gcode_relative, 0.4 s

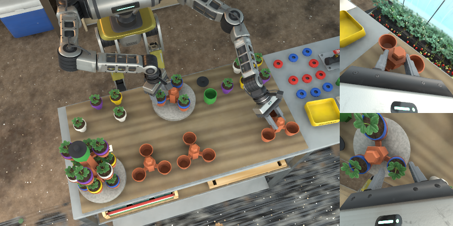R 436 46 108, 11 10 -99, 71 -71 0, 66. L 699 489 88, 70 39 -60, 49 -87 0, 42. Base. Camera 1114 -66 1325, -43 10 -90, 27 96 -3

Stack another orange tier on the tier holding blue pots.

T1 G91 G1 X-11.2 Y-28.1 Z33.8 A0.0 B-0.1 C1.7 S65.5
T2 G91 G1 X-45.2 Y-69.2 Z42.9 A0.1 B-0.1 C-13.9 S31.7
